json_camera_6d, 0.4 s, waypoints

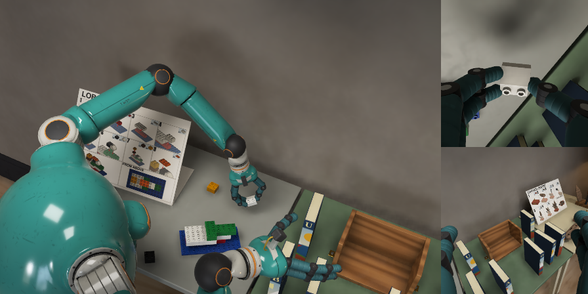R 186 200 1130, 85 -13 52, 46 65 -60, 126, tips 0 -75 146, 12 74 147, -12 74 147. L 98 170 1806, 25 74 63, 96 -27 -6, 25, tips 0 22 144, 12 -20 146, -12 -21 146. Base. Camera 1439, 6 -73 -68
{"right": {"position": [0.186, 0.200, 1.130], "rotation": [0.263, -0.747, -0.610, 0.464, 0.653, -0.599], "gripper": 0.126, "thumb": [0.000, -0.075, 0.146], "index": [0.012, 0.074, 0.147], "middle": [-0.012, 0.074, 0.147]}, "left": {"position": [0.098, 0.170, 1.806], "rotation": [-0.126, -0.621, 0.774, 0.961, -0.270, -0.060], "gripper": 0.025, "thumb": [0.000, 0.022, 0.144], "index": [0.012, -0.020, 0.146], "middle": [-0.012, -0.021, 0.146]}, "base": [0.000, 0.000, 0.000]}

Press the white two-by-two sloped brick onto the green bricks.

{"right": {"position": [0.186, 0.200, 1.129], "rotation": [0.263, -0.747, -0.610, 0.464, 0.653, -0.599], "gripper": 0.126, "thumb": [0.000, -0.075, 0.146], "index": [0.012, 0.074, 0.147], "middle": [-0.012, 0.074, 0.147]}, "left": {"position": [0.080, 0.156, 1.763], "rotation": [0.256, -0.733, 0.631, 0.906, -0.046, -0.421], "gripper": 0.010, "thumb": [0.000, -0.010, 0.129], "index": [0.012, 0.007, 0.134], "middle": [-0.012, 0.005, 0.135]}, "base": [0.000, 0.000, 0.000]}
